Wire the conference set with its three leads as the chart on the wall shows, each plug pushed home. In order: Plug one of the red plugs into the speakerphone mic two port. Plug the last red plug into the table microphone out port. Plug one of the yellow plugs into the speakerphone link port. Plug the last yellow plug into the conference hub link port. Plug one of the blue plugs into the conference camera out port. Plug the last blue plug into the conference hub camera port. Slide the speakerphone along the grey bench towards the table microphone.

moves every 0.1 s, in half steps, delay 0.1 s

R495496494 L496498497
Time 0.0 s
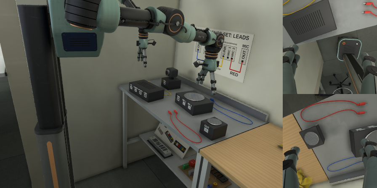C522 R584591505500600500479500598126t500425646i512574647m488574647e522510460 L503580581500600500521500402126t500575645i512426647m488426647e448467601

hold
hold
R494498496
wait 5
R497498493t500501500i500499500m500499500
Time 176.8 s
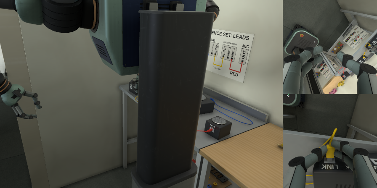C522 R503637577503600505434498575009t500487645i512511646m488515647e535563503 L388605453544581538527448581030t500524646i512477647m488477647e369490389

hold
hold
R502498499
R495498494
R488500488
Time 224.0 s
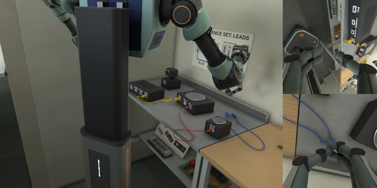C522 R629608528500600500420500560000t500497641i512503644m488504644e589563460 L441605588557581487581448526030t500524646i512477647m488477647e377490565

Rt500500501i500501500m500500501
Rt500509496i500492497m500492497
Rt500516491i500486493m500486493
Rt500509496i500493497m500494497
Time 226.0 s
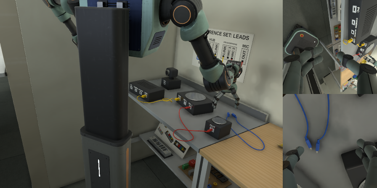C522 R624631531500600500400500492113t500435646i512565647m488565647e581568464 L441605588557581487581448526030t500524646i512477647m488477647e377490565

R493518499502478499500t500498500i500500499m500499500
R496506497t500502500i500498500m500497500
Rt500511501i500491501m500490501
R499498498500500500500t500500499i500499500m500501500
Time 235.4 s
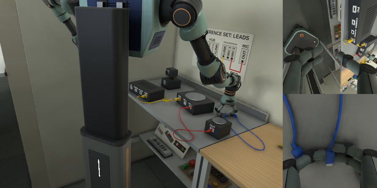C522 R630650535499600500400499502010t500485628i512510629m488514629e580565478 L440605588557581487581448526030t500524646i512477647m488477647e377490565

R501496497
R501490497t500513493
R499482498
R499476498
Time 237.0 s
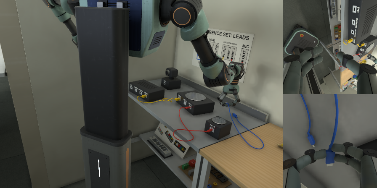C522 R631629536500600501400499504009t500486628i512510629m488514630e583565471 L441605588557581487581448526030t500524646i512477647m488477647e377490565

R491412486498554501500
R491442485498566501500
R493468486498570501500
R493486486501572502500
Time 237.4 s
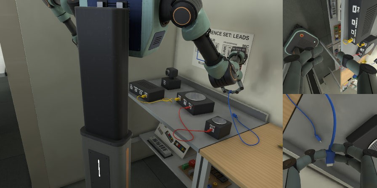C522 R629610533501600501408500539009t500486628i512510629m488514630e587563466 L441605588557581487581448526030t500524646i512477647m488477647e377490565

R496494486501574502500
R497498488500574500500
R497498488500572500500
R498498490500554500500
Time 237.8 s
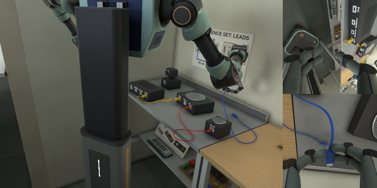C522 R628609531500600500441500581009t500486628i512510629m488514630e588563463 L441605588557581487581448526030t500524646i512477647m488477647e377490565

R497498493501536502500
R498498496501518502500
R501498497500506500500
R501498497
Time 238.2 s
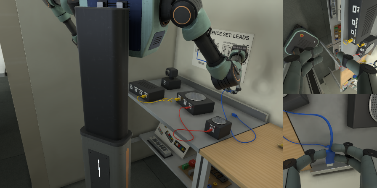C522 R628609530500600500468499595009t500486628i512510629m488514630e588563462 L441605588557581487581448526030t500524646i512477647m488477647e377490565

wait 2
R499498498
B500500503
B501500510
B503501521
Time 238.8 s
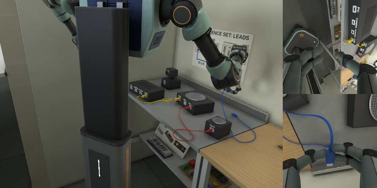C522 R628609530500600500468500595009t500486628i512510629m488514630e588563462 L440605587557581487581448526030t500524646i512477647m488477647e377490565

B505502533
B506502544
B507502553
B508503562
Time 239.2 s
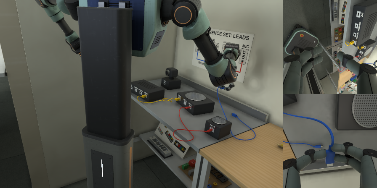C522 R622609546500600500459500591009t500486628i512510629m488514630e588563474 L430605585557581492579448533030t500524646i512477647m488477647e368490557

B510504569
B510504572
B510504575
B510504577
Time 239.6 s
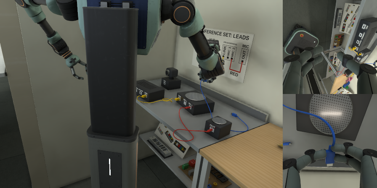C522 R603609578500600500441500581009t500486628i512510629m488514630e584563501 L407605578558581504570448548030t500524646i512477647m488477647e352490538

B510504578
B510504578
B510504574
B510504570
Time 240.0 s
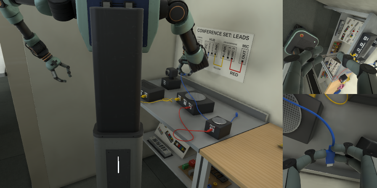C522 R574609608500600500424500565009t500486628i512510629m488514630e573563529 L383605563556581517557448563030t500524646i512477647m488477647e339490511

B508503561
B507502554
B506502543
B505502535
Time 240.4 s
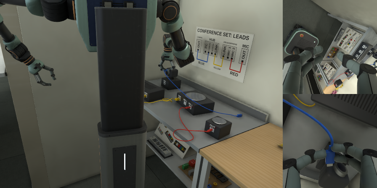C522 R545609628500600500413500550009t500486628i512510629m488514630e560563550 L366605547552581527544448573030t500524646i512477647m488477647e333490488

B503501523
B501500511
hold
hold
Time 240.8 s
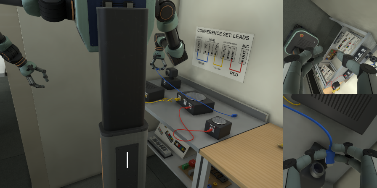C522 R533608634500600500410500543009t500486628i512510629m488514630e554563557 L360605540549581531538448576030t500524646i512477647m488477647e332490479

hold
hold
hold
hold
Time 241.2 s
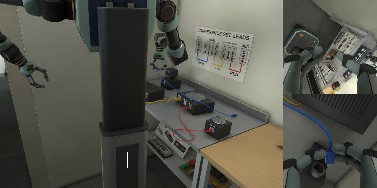C522 R533609633500600500410500543009t500486628i512510629m488514630e554563557 L361605540549581531539448576030t500524646i512477647m488477647e332490479

hold
hold
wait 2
R507498497505518502500
R513496494509538505500
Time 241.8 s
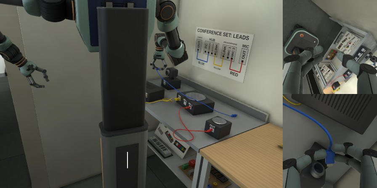C522 R533609633500600500410500543009t500486628i512510629m488514630e554563557 L361605540549581531539448576030t500524646i512477647m488477647e332490479

R517492490512556507500
R515490491514566511500
R509498509512564512500
R502512532508552512500
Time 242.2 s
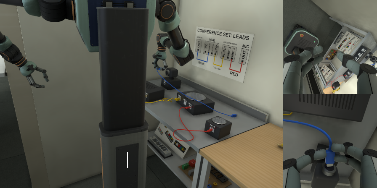C522 R536607633497599510433491573009t500486628i512510629m488514630e562562552 L361605540549581531539448576030t500524646i512477647m488477647e332490479

R494536547504530509500
R492560548
R492580530
R499592512
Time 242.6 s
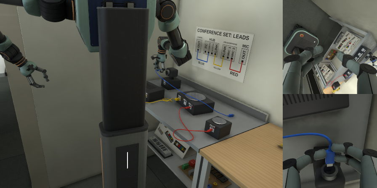C522 R535615641493599514454484587009t500486628i512510629m488514630e556563555 L361605540549581531539448576030t500524646i512477647m488477647e332490479

R503594496
R502592490m500488494
R499570489
R498544492
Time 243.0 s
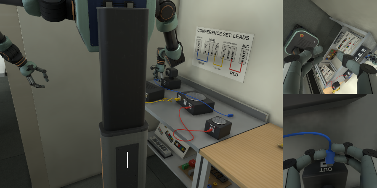C522 R535635642493599514453485587009t500486628i512510629m488514630e549566556 L361605540549581531539448576030t500524646i512477647m488477647e332490479

R499520494
hold
R501498497
hold
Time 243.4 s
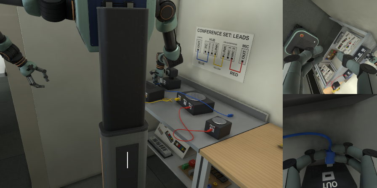C522 R534641642494599514453484587009t500486628i512510629m488514630e547567555 L361605540549581531539448576030t500524646i512477647m488477647e332490479

R504500500
R517500503497498499500
R529500506495498498500
R530498508495498498500
